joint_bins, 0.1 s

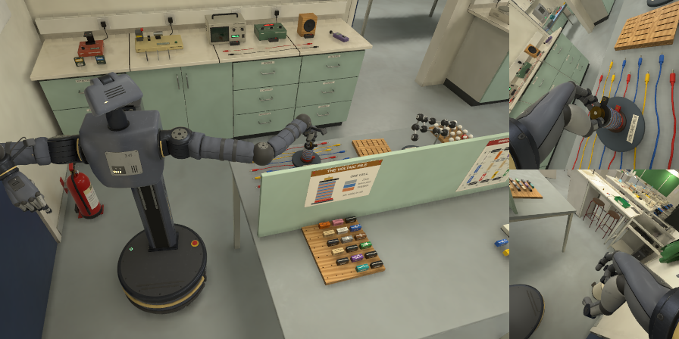R joints 120 76 -79 128 -64 78 -150, 357 -203 359, -12 17 -98, 82 57 0, 40, tips 15 9 116, 15 85 117, 7 43 74, -10 40 66, -22 39 59. L joints 82 72 99 66 -91 -50 3, -141 843 127, -1 0 -100, 78 -63 0, 20, tips 17 -29 124, 24 -64 125, 5 -64 125, -10 -42 56, -22 -41 51. Torso joints 711. Base. Camera 1147 358 1238, -71 11 -70, 13 99 3

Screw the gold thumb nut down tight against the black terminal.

128 128 128 128 128 128 128 108 128 128 128 128 128 128 128 128 128 128 128 128 128 128 128 132 129 126 131 140 127 105 12 128 128 128 128 128 128 128 128 128 128 128 128 128 128 128 128 128 128 128
